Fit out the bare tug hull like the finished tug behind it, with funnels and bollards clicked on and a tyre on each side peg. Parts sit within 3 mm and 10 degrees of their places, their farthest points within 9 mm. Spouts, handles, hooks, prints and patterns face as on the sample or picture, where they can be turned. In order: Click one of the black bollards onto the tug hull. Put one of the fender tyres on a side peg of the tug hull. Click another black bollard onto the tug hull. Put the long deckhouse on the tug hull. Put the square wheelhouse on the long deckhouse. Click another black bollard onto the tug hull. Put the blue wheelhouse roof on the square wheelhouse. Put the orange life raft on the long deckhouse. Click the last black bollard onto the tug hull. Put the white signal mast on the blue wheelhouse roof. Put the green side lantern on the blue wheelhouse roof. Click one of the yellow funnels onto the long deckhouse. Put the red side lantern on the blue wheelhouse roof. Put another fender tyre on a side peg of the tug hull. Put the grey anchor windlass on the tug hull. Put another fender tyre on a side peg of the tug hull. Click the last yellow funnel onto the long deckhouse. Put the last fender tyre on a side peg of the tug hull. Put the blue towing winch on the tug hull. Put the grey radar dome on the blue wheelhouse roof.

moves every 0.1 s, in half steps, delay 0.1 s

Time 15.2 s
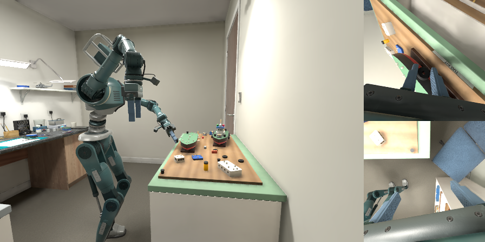C508 R455522409500600500508500400110e425435470 L491570514549563440511564576027e435517613

L522500496
L516500498
hold
L500500500
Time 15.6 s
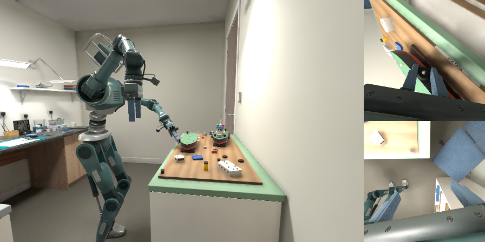C508 R455522409500600500508500400110e425435470 L496570513549563440510564576027e436515611

hold
L500500500500500500510
L500500500500500500507
hold
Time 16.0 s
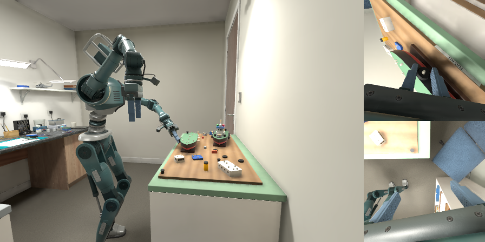C508 R455522409500600500508500400110e425435470 L496570513549563440510564576034e436515611

hold
L498498501500500500508
L489486511
L479472524
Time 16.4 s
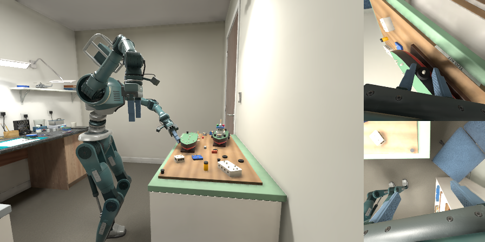C508 R455522409500600500508500400110e425435470 L494569514549563440510564576042e436514612

L473450530502500501500e505464544
L468428527508500506503e510444539
L465414524513500509500e511430534
L461410523513500511500e511422526
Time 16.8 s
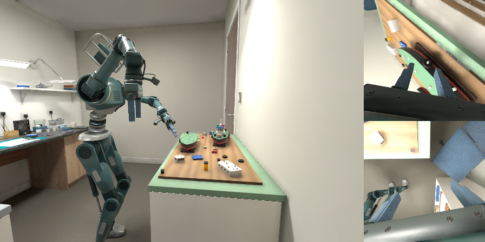C508 R455522409500600500508500400110e425435470 L488555520547568443508561579045e438505621

L461408523516500512500e509416518
L461408523516500514500e505424511
L462410520516500512500e503430510
L466416519513500511500
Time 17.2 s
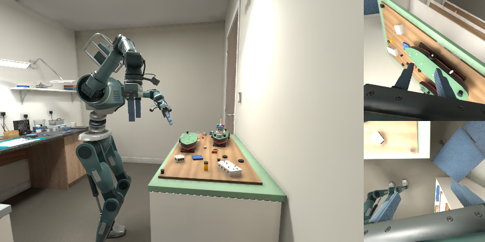C508 R455522409500600500508500400110e425434470 L479536525541577451503553585045e439489624

L471432516511500510500
L478450512
L489472507503502503500
hold
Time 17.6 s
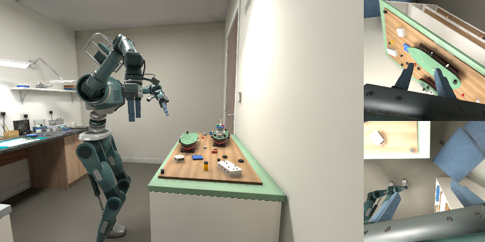C508 R454522409500600500508500400110e425434470 L475525527537581455501548588045e438481625

hold
hold
hold
B501498499
B503494498
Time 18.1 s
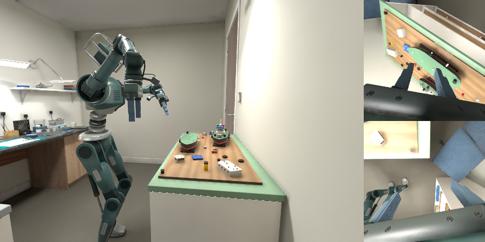C508 R454522409500600500507500400110e425434470 L475525527536581455501548588045e438481625

B506490497
B509486495
B511482493
B513479492
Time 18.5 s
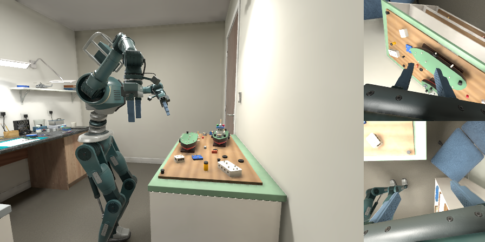C508 R456522402500600500506500400110e427434463 L478525520536581454503548588045e443481619

L499500498 B514475491
B516472490
B518469489
B520467488
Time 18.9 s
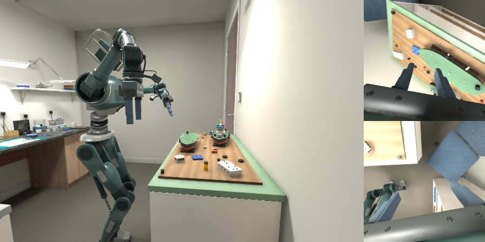C508 R459522388500600500503500400110e432434450 L485525505534581453505548588045e453481605

B521464487
B521463487
B522461486
B523461486
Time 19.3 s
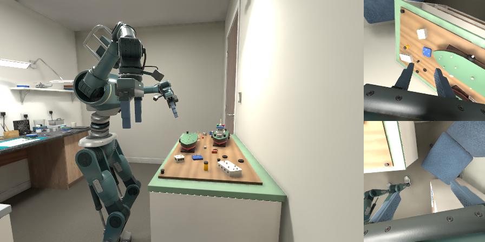C508 R463522369500600500499500400110e439434432 L493525485532581452509548587045e465481586

B523460486
B523460486
B523460486
B523462486
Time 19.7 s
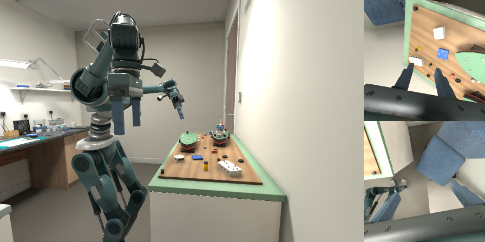C508 R467522348500600500495500400110e445434413 L501525463530582451512548587045e477481565

B522463486
B521465487
B519467488
B518469489
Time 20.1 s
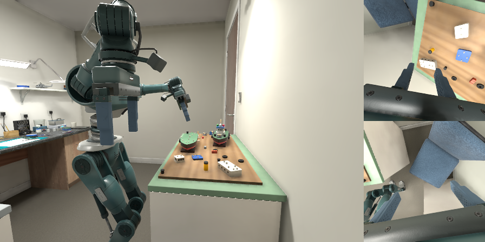C508 R469522330500600500491500400110e449434395 L508525443528582450515548586045e488481546

B516472490
B514475491
B512479492
B510483494
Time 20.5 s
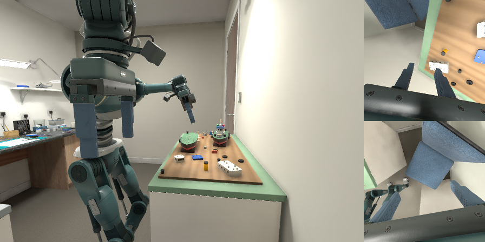C508 R470522317500600500489500401110e451434385 L512525430527582449518548586045e493481535

B508486495
B506490497
B504494498
hold
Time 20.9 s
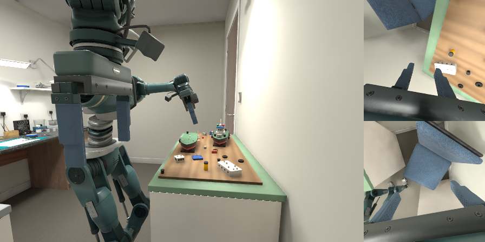C508 R470522310500600500487500401110e453434377 L514525422526582449519548586045e497481526

hold
hold
hold
hold
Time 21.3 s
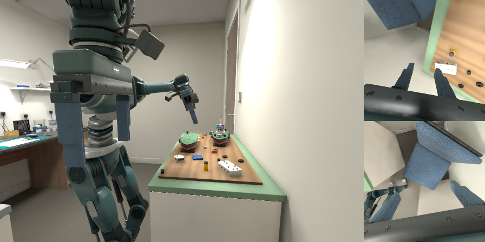C508 R470522311500600500487500401110e453434377 L514525423527581448519548586045e497481526

L487508499501494504500
L472518497503488512487
L459540494506476521500
L453560494508464529500
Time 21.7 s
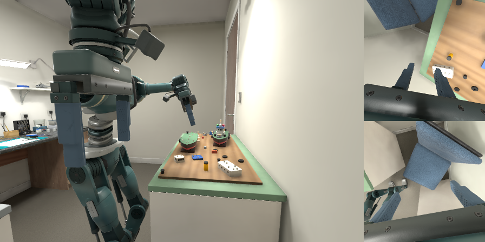C508 R470522311500600500487500401110e453434377 L509529422524585453507547588036e498482523

L450570497511456532500
L451570496513452532500
L453568496515450531500
L456564497515448531500
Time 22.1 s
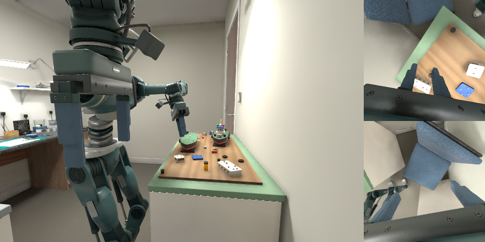C508 R470522311500600500487500401110e453434377 L498544421517593467466537587032e497488513

L456562497515448527500
L455562495517446525500
L453564496518446522500
L453568496518446520500
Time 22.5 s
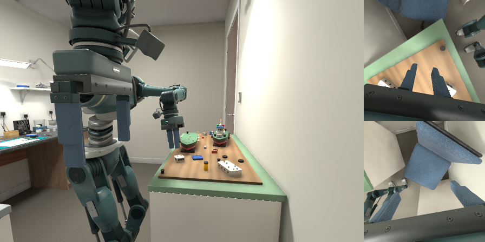C508 R470522311500600500487500401110e453434377 L489557420509598484430517569032e495495503

L451570496519448518500
L453570496518452514500
L464560497513464509500
L479548497508478506500
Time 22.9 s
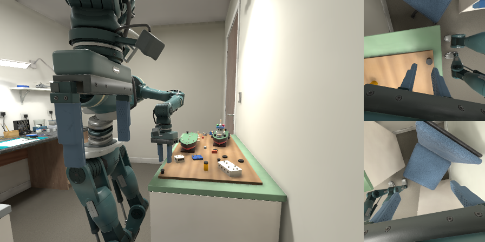C508 R470522311500600500487500401110e453434377 L480571419501600498410502543032e491503493

L492528500505490503500
hold
hold
L500498500
hold
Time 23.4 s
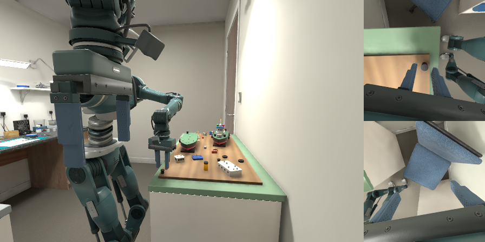C508 R470522311500600500487500401110e453434377 L478575419500600501408500539032e490505492

hold
L499514498
L499526498
L498528501
L498520501
